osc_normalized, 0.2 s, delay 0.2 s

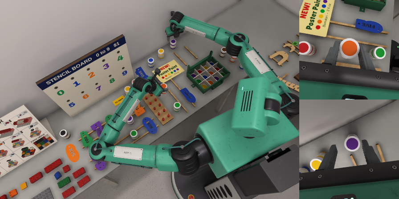R 849 -106 104, 25 -2 -97, -9 -100 0, 55. L 508 135 147, 12 -63 -77, -98 -19 -1, 41. Base. Camera -45 404 1221, 43 -14 -89, -42 -90 -7

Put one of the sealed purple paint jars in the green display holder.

[0.000, 0.000, 0.000, 0.000, 0.000, 0.000, 0.00, -0.037, -0.299, -0.004, 0.002, 0.003, -0.179, 0.37, 0.000, 0.000, 0.000]
